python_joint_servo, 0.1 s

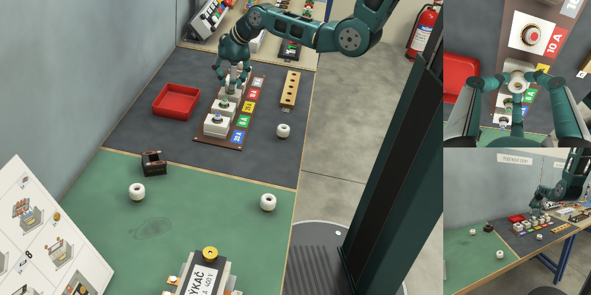R joints 42 6 82 8 -50 168, 387 -261 72, 0 0 -100, -84 54 0, 29, tips 0 -22 152, 20 11 152, -20 12 151. Torso joints 827. Base. Camera 548 882 749, -10 -77 -62, -99 7 8
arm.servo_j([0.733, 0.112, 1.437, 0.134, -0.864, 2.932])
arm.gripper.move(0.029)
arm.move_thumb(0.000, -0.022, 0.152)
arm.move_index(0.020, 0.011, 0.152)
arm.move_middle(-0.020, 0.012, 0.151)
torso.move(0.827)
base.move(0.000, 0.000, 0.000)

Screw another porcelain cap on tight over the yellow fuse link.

arm.servo_j([0.731, 0.113, 1.438, 0.132, -0.864, 2.932])
arm.gripper.move(0.014)
arm.move_thumb(0.000, -0.016, 0.150)
arm.move_index(0.012, 0.007, 0.149)
arm.move_middle(-0.014, 0.008, 0.150)
